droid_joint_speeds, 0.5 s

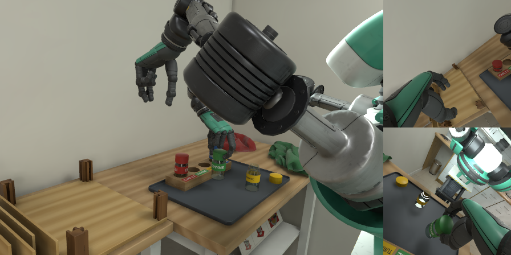R joints 111 9 -107 52 -45 115 45, 501 -66 137, -1 0 -100, -100 1 1, 36, tips 11 19 124, 25 71 125, 6 70 125, -10 43 56, -22 42 51. L joints 151 54 -112 102 97 -79 45, 514 217 339, 0 1 -100, -100 1 0, 52, tips 15 -13 125, 24 -80 125, 6 -80 125, -10 -41 66, -21 -39 59. Torso joints 227. Base. Camera 7 745 449, 59 -77 -24, -79 -62 5

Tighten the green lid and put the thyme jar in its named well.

[0.56, -0.55, -1.07, -0.06, 0.27, 0.00, -1.78, 0.78, -0.004, -0.005, 0.002, -0.001, 0.002, 0.000, 0.000, 0.000, 0.000, 0.000, 0.000, 0.000, 0.000, 0.000, 0.000, -0.02, 0.00, 0.02, 0.00, -0.01, -0.01, 0.00, 0.46, 0.000, 0.000, 0.000, 0.000, 0.000, 0.000, 0.000, 0.000, 0.000, 0.000, 0.000, 0.000, 0.000, 0.000, 0.000, 0.001, 0.000, 0.000, 0.000]
